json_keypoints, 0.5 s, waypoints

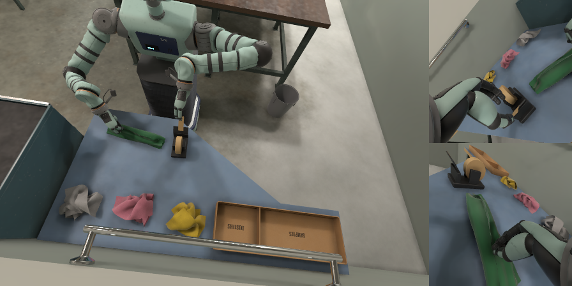R 542 -105 32, -20 18 -96, 86 50 -9, 0, tips 11 38 103, 18 42 105, 3 42 104. L 490 170 159, 5 -1 -100, -100 0 -5, 31, tips 12 -17 104, 18 -61 105, 3 -62 105. Base. Camera 961 297 875, -44 5 -90, -12 99 11
{"right": {"points": [566.6, -126.5, 148.0, 533.6, -110.3, 33.4, 550.8, -100.3, 31.6], "thumb": [11.5, 38.4, 103.2], "index": [18.0, 42.5, 105.0], "middle": [3.3, 42.2, 103.7]}, "left": {"points": [484.7, 171.2, 278.7, 464.7, 170.1, 157.6, 516.0, 170.2, 160.0], "thumb": [12.4, -17.4, 104.3], "index": [18.0, -61.3, 105.1], "middle": [3.1, -61.5, 105.0]}, "base": [0.0, 0.0, 0.000]}

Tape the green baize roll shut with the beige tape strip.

{"right": {"points": [566.9, -127.6, 146.5, 533.5, -110.3, 32.1, 551.0, -100.2, 30.4], "thumb": [14.3, 47.8, 99.5], "index": [16.8, 35.6, 101.9], "middle": [3.4, 40.0, 103.6]}, "left": {"points": [483.7, 172.9, 274.7, 462.6, 172.1, 153.8, 514.2, 172.2, 155.8], "thumb": [12.5, -16.8, 104.3], "index": [18.0, -60.8, 105.0], "middle": [3.1, -61.6, 105.0]}, "base": [-0.3, -0.3, 0.001]}
